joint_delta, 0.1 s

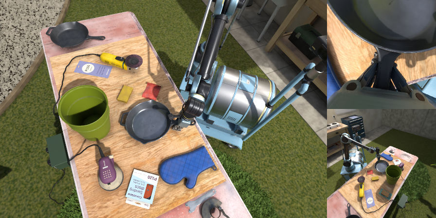R joints -93 16 127 -12 87 -100, 275 608 46, 19 7 -98, 24 -97 -2, 3. Camera 264 1097 1082, 10 -48 -87, -93 -35 8

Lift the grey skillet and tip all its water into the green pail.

R462500504412508532497
